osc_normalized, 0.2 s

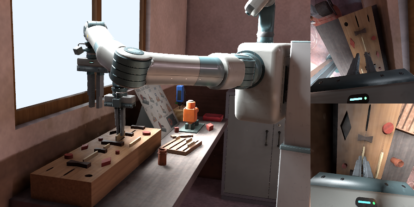R 605 197 118, 1 -5 -100, -97 -25 0, 6. L 521 461 287, 0 0 -100, 100 10 0, 21. Base. Camera -373 1515 528, 51 -84 -17, -85 -52 2

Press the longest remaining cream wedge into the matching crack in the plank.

[0.000, -0.007, -0.024, 0.048, 0.012, 0.000, 1.00, 0.000, 0.000, 0.000, 0.000, 0.000, 0.000, 0.68, 0.000, 0.000, 0.000]
